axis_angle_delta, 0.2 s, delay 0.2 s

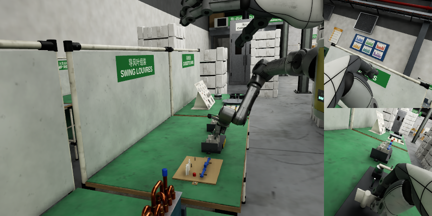R 382 -641 59, 25 -18 -95, -32 -94 9, 0, tips 17 42 134, 26 57 136, 7 57 135, -11 47 60. L 556 345 608, 57 -75 -33, -81 -43 -40, 104, tips 9 10 133, 25 -112 135, 6 -113 135, -11 -113 131. Base. Camera 635 777 557, 5 -98 -21, -100 -4 -5

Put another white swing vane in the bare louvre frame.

right position: 0.0 0.0 -0.3; gripper: 0.1; thumb: 0.0 -0.1 0.0; index: 0.0 0.1 0.0; middle: 0.0 0.1 0.0; ring: 0.0 0.0 0.0
left position: 0.0 0.0 0.0; rotation: -0.43 -0.90 0.06 0.1
base: 0.0 0.0 0.0
